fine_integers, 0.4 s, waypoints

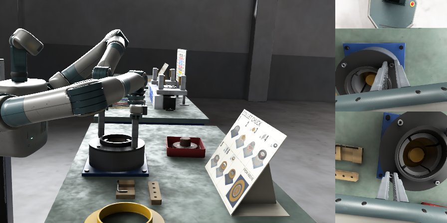R 555 -64 117, 0 0 -100, -19 98 0, 11. L 388 50 117, -1 0 -100, -31 95 0, 21. Base. Camera 756 -1365 520, -6 98 -20, 100 7 5
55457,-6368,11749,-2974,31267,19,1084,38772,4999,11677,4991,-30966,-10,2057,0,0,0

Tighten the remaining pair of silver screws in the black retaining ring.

55501,-6427,11655,11509,29237,-47,0,38832,5049,11643,-9522,-29877,-41,0,-2,-8,-1
